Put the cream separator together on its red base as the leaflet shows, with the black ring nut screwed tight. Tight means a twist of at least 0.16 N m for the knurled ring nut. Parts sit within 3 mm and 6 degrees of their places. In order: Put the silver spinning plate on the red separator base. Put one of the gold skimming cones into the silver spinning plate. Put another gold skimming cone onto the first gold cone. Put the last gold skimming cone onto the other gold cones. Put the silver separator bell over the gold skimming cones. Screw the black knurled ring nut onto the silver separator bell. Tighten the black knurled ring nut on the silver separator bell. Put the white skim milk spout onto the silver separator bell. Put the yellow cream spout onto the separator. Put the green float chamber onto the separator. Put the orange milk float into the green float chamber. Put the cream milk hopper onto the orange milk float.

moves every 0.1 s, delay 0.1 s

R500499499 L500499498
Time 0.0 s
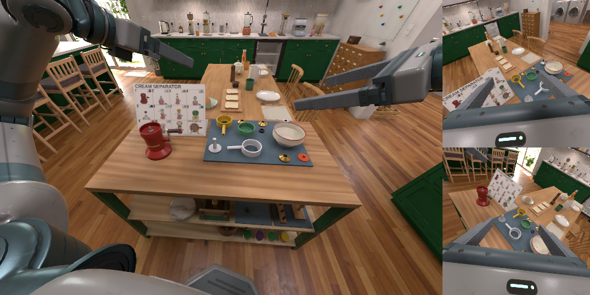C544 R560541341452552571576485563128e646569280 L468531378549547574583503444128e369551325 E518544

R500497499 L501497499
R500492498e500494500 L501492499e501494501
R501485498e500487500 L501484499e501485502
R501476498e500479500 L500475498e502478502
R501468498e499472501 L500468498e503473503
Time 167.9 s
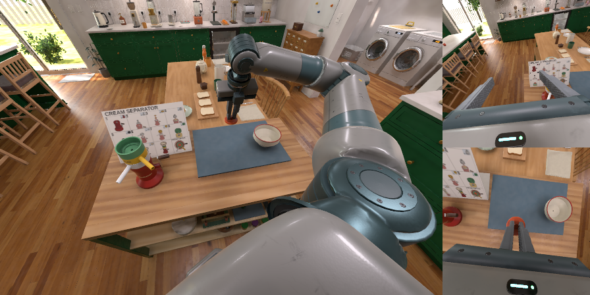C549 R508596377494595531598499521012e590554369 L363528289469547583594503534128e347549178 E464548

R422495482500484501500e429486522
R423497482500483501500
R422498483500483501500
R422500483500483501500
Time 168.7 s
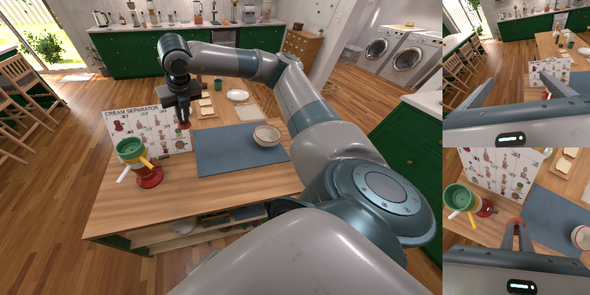C549 R463595368484595527586500551012e552551377 L363528289469547583594503534128e348549178 E464548

R423507483501483501500
R423509483500484501500e434504489
R424511483500485501500e435504486
R425512484500487501500e437505484
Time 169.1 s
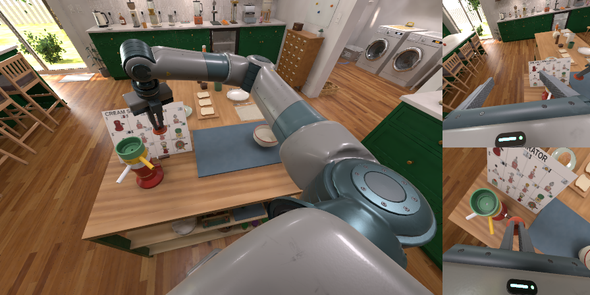C549 R439598363480595524576500565012e530552375 L363528289469547583594503534128e348549178 E464548

R430513485501489501500e440506481
R436514486e445506480
R449513489501496502500
R463512492
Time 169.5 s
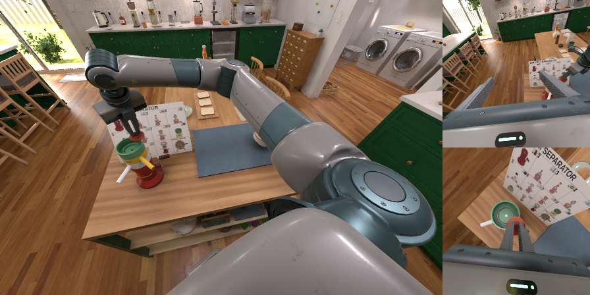C549 R414603357477595521567499575012e508554368 L363528289469547583594503534128e348549178 E464548

R479510496
R491509498500499501500
R498507500
R501506499
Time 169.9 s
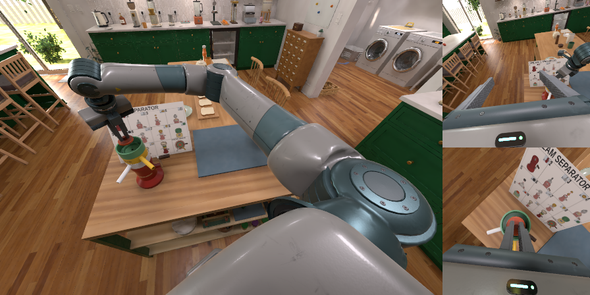C549 R407606356476595521566500575012e504555366 L363528289469547583594503534128e348549178 E464548

hold
R501502499
hold
R502500500
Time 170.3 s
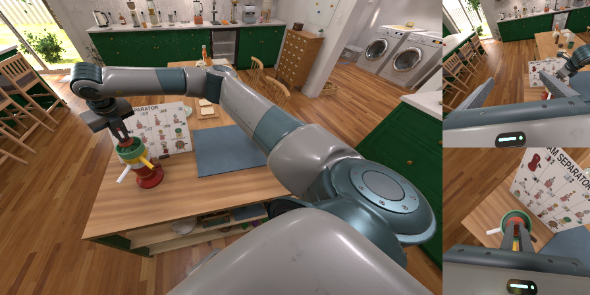C549 R406608356476595521565500576012e503556366 L363528289469547583594503534128e348549178 E464548

hold
hold
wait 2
R503499500
hold
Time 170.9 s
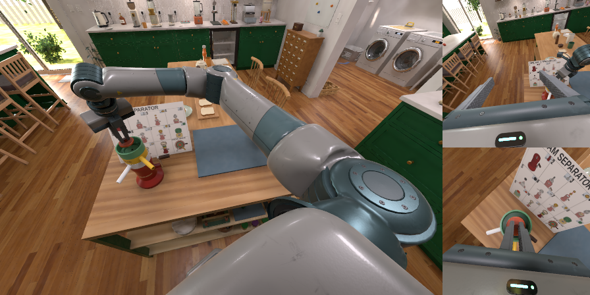C549 R406608356476595521565500576012e504556366 L363528289469547583594503534128e348549178 E464548

hold
hold
hold
R502507500
R502516500
